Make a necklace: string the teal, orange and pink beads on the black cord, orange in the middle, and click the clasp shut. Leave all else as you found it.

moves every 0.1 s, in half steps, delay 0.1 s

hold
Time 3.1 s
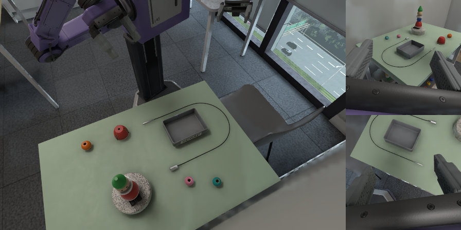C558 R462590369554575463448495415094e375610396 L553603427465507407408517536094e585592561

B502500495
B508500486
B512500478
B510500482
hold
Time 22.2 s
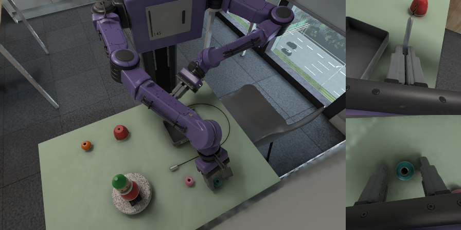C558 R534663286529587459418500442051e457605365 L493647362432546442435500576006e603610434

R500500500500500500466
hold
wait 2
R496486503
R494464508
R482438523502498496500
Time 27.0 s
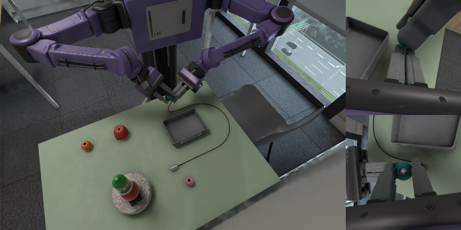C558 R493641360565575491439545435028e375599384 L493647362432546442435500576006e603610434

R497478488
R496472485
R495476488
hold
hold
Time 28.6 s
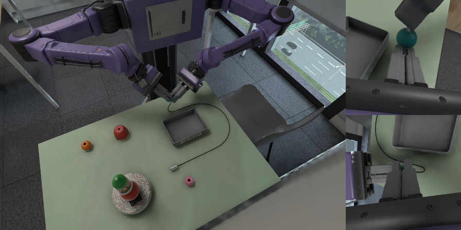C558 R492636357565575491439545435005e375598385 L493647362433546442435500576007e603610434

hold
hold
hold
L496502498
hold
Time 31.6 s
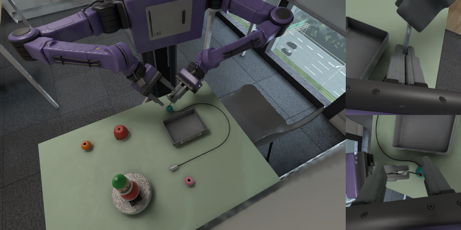C558 R490634356565575490438545435058e374598385 L493648361432545442435500576006e603611433

R416490457501528516500
R401506452501536521500
R395516451502538523500
R395522451501540525500
R397526452501542525500
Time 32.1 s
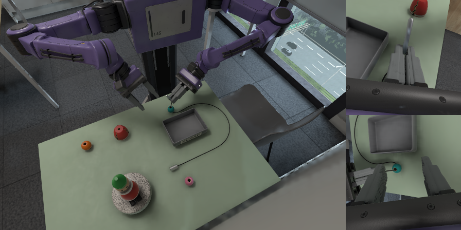C558 R473633348553582479422538450058e369599392 L493648361432545442435500576006e603611433

R396526453501542525500
R396524453501542525500
R395524455501542525500
R396524453501542525500
R395524455503542526500
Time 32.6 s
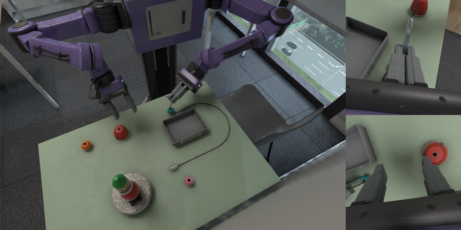C558 R452638339531589468406524475058e365601399 L493648361432545442435500576006e603611433

R395522455503540526500
R393522454501540525500
R391526455501540525500
R389534454500538522500
R391542455501532521500
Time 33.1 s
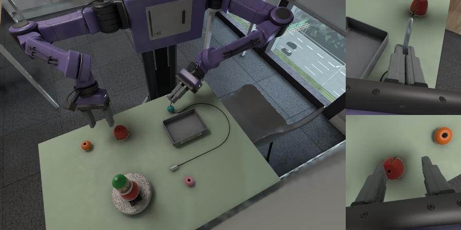C558 R431643330507593464400508502058e363602402 L493648361432545442435500576006e603611433

R406548461500522513500
R425548468500512509500e490502515
R444542477e491500513
R463532484
R479518492
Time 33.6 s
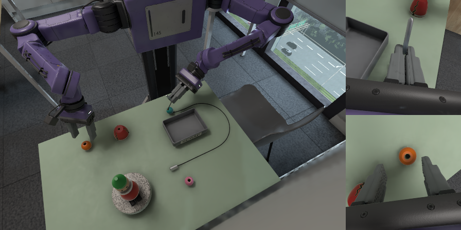C558 R414651323495593465401500515058e362603405 L493648361432545442435500576006e603611433

R491508496
hold
hold
hold
hold
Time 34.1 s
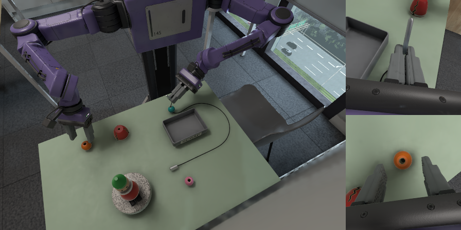C558 R413653322495593464401500515058e362604406 L493648361432545442435500576006e603611433

hold
hold
hold
R500504500
R500524491
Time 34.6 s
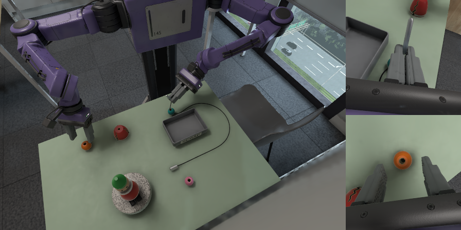C558 R413653322495593464401500515058e362604406 L493648361432545442435500576006e603611433

R501544485
R502548483
R500538487
R500528491
R499524493
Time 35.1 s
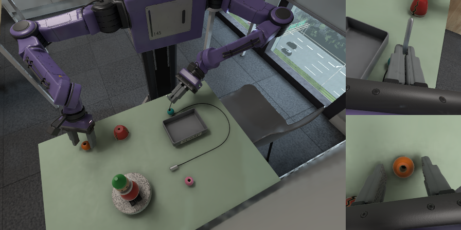C558 R413660320495593465401500515058e362604404 L493648361432545442435500576006e603611433

R501520494
R501514494
hold
hold
hold
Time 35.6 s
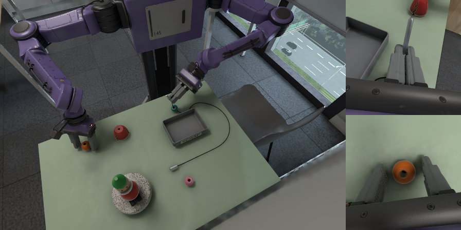C558 R413664318495593464401500515058e363604403 L493648361432545442435500576006e603611433

hold
hold
hold
R500500500500500500460
R500500500500500500460
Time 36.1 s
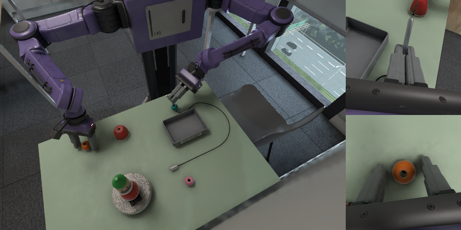C558 R413664318495593464401500515058e363604403 L493648361432545442435500576006e603611433

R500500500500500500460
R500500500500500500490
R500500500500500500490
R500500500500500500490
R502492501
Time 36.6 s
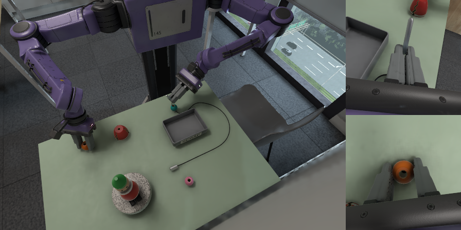C558 R413664318495593464401500515034e363604403 L493648361432545442435500576006e603611433

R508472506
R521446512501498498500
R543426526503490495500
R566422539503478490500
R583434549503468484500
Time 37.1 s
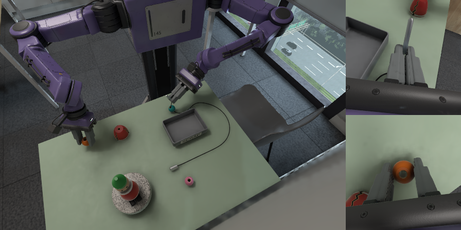C558 R417655321497594465401502512035e363603403 L493648361432545442435500576006e603611433

R592448554505462480500
R595458556506458478500
R595462556506458478500
R595464556506458478500
R594466557506456478500
